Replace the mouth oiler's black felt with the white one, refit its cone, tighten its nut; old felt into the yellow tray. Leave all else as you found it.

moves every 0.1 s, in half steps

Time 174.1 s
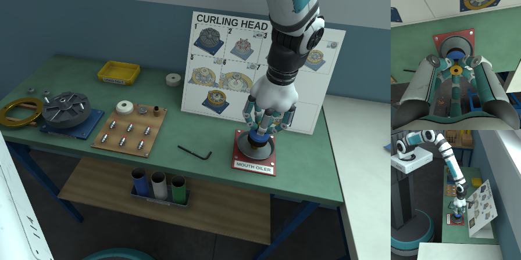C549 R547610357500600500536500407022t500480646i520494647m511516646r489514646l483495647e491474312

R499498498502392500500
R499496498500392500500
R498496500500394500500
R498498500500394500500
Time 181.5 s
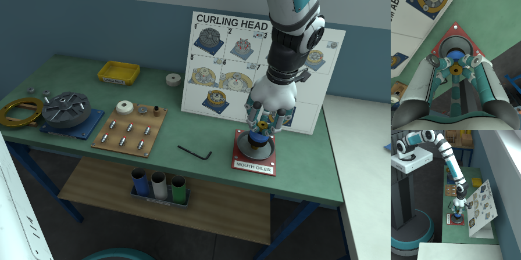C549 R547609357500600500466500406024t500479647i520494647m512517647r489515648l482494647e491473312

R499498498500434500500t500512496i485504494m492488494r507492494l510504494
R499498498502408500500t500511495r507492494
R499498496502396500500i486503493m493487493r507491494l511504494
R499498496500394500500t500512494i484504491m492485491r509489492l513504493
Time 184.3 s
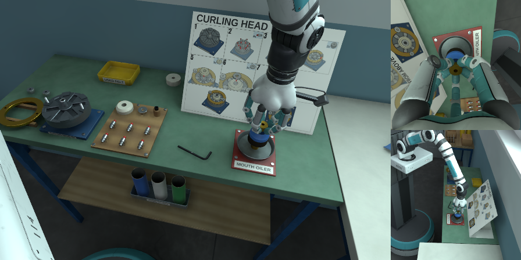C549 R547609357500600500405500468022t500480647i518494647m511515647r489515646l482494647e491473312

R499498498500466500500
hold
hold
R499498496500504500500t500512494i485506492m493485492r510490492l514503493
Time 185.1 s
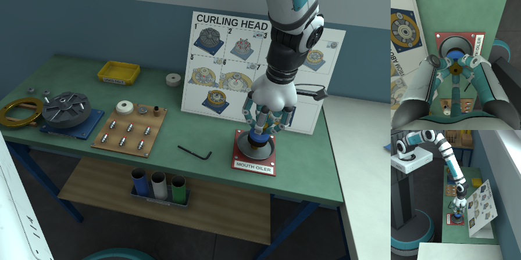C549 R547609357500600500408500461025t500478648i520493648m512516647r488516647l480494647e491473312

R499498498500564500500t500500499i500500499m501501500r500501500l500500499
R500498498500586500500t500499499i502500499r499502499l499499499
R500498498500600500500t500495499i505499499m504504499r497504499l496497499
R500498498500606500500r497504500l495497500
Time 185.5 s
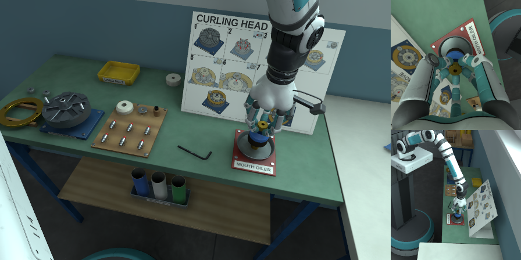C549 R547609357500600500402500519029t500476647i522493647m513518647r488518646l478493646e491473312

R499498498500606500500t500498500i503499500m502503500
R499498498500606500500l499500500
R500498498500608500500t500501500
R500498498500608500500l501501500
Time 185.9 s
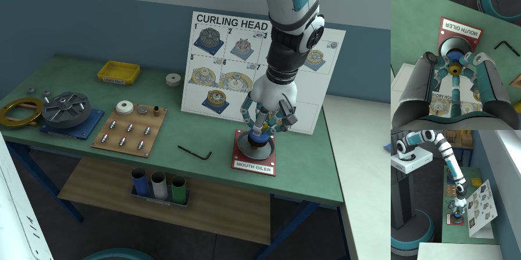C549 R547609357500600500445500583035t500474647i525492647m515521647r486520646l475492646e491473312

R499498498500606500500
R499498498500606500500i499500500
R500498498500608500500
R500498498500608500500
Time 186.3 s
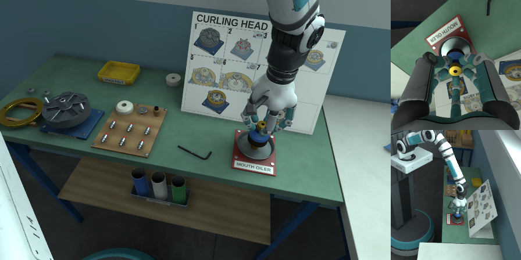C549 R547609357500600500511500599035t500474647i524492647m515521647r486520646l476492647e491473312

R499498498500606500500
R499498498500606500500
R499498498500608500500
R501498496500608500500
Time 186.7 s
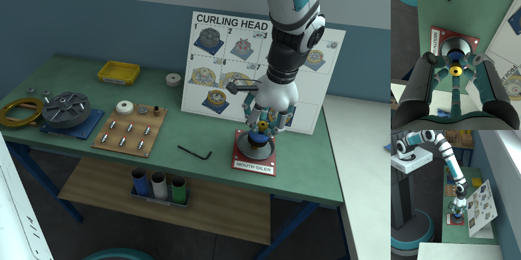C549 R547609357500600500579500562035t500474647i524492646m515521647r486520646l476492647e491473312

R499498496500606500500
R499498498500606498500
R499498498500608498500
R500498498500608500500
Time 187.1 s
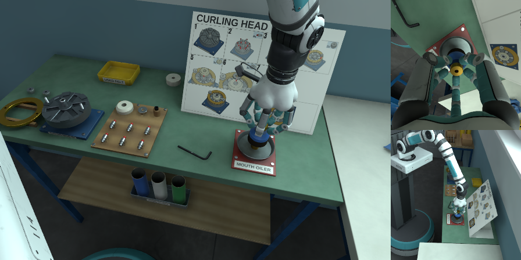C549 R547609357500600500597500477035t500474647i524492646m515521647r486520646l476492647e491473312

R500498498500608500500
R500498498500606500500
R499498498500606500500
R499498498500608500500
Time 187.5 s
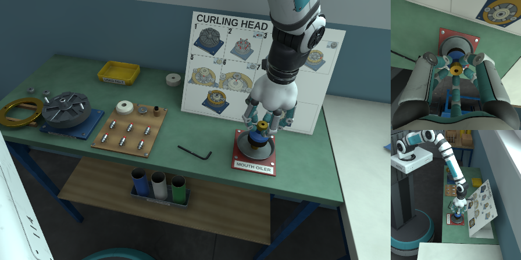C549 R547609357500600500552500414035t500474647i524492646m515521647r486520646l476492647e491473312

R499498498500608498500
R499498498500606498500
R499498498500606500500
R500498498500606500500
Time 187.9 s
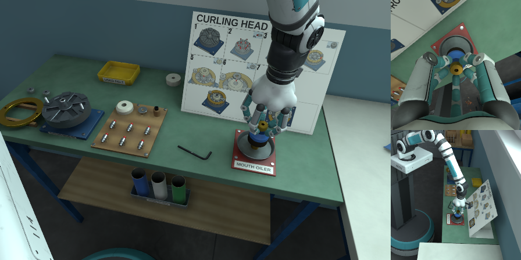C549 R546609357500600500475500403035t500474647i524492646m515521647r486520646l476492647e491473312

R500498498500576500500
R499498498500532500500
hold
R500498498500500500500
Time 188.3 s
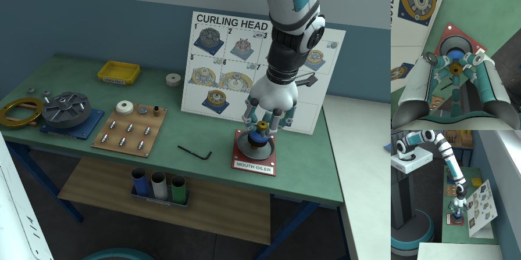C549 R547609357500600500444500417035t500474647i524492646m515521647r486520646l476492647e491473312

R500498498
Rt500501500m499499500l501500500
R499498496500498500500t500505500i496502500m497496500r502497500l504501500
R499498498500494500500t500506500m496495500r502496500l505501500
R499498498500492500500t500506500i495502500m496495500r503496500l505501500
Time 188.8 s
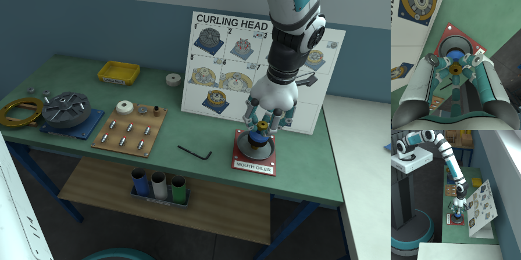C549 R547609357500600500446500416029t500478647i521493647m513518647r487519647l479493647e491473312

R499498498500490500500t500501499i495501500m496495499r503496500l505502500
R499498498500482500500t500500499i499500500m499499499r503496500l505502500
R499500498502470500500r503496500l501500500
R499500498502448500500t500506498i494502497m496494497r502497498l505502497
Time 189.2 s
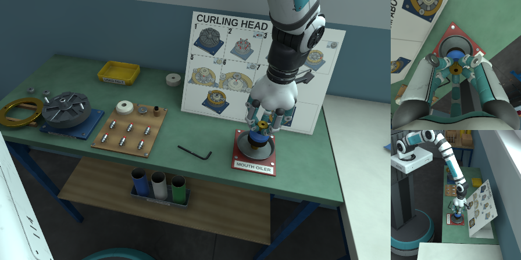C549 R547609357500600500458500409025t500478647i521494648m512517647r489515647l482493648e491473312

R500498498500424500500t500509496i487503493m493488494r506493494l510504494
R500498498500408500500t500510496i485503493m493488494r506493494l511505494
R500498498500398500500i485503493m493487493r508492494l511505494
R499496498502394500500t500510496i484503492m492486492r509490493l513505493
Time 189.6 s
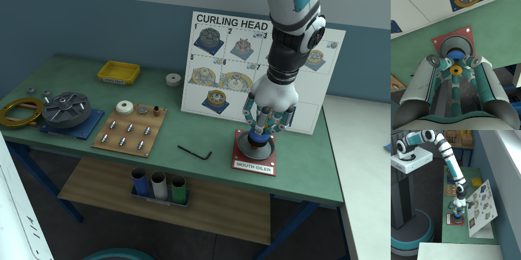C549 R547609357500600500521500402022t500480647i520495647m511516647r489515646l482494647e491473312

R499496498502392500500t500511495i483503491m491485491r510489492l515505492
R499498498500392500500i482503491
R498498500500392500500
R498496500500394500500i483503491
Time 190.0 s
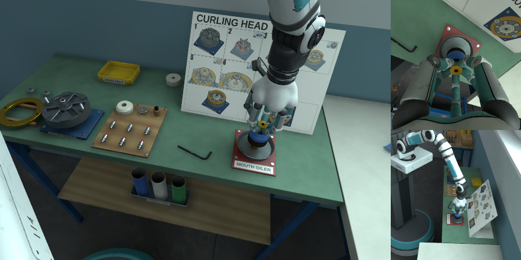C549 R547609357500600500585500447022t500481647i519495647m511516647r489515646l483494646e491473312

R498496500500394500500
R496498499500392500500
R496498499500392502500
R496496499500392502500
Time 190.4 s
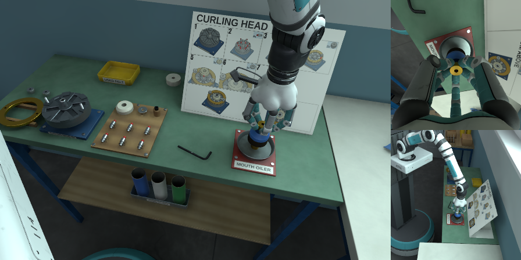C549 R547609357500600500597500523022t500481647i519495647m510516647r489515646l483494647e491473312

R497498497500394500500
R497498497500394500500i482502491m492484491r511489492l515505491
R497496497500392500500
R497498497500392502500
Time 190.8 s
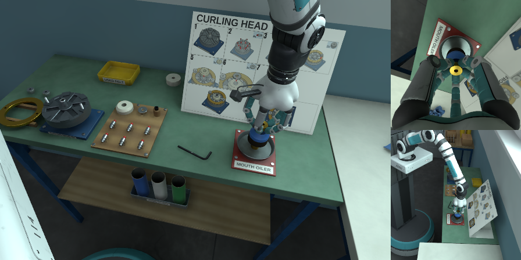C549 R547609357501600500552500586022t500481647i519495647m510516647r489515646l483494647e491473312

R495498497500392502500
R495498497500392500500
R495498497500394500500
R495498497500394500500
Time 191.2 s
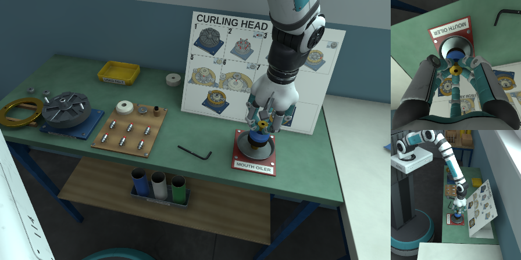C549 R547609357500600500475500597022t500481647i519495647m510516647r489515646l482494647e491473312

R497498495500392502500i483501491m493484491r512490492l515506491
R497498495500392502500
R497498495500392500500
R497498495500394500500
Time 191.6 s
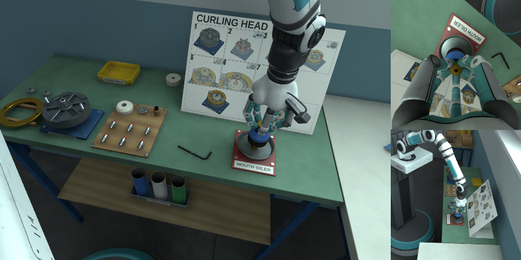C549 R547609358500600500413500549022t500480647i519494647m511515647r490515646l483495646e491473312

R497498495500394500500
R497498495500392500500
R499496496500408500500i483504491m491486491r509490492l514504492
R499494496500436500500
